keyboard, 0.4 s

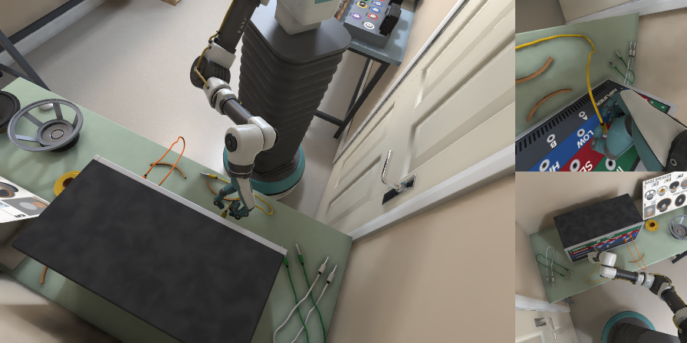R -10 673 216, -61 63 -49, 79 50 -34, 11, tips 18 28 107, 18 65 108, 7 43 70, -10 42 61, -22 41 55. Base. Camera 1632, 11 88 46, 99 -12 0

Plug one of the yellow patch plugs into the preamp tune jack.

> d1 w1 x7 thumb -1 5 0 index 0 -5 0 middle 0 0 1 ring 0 0 2 little 1 -1 3
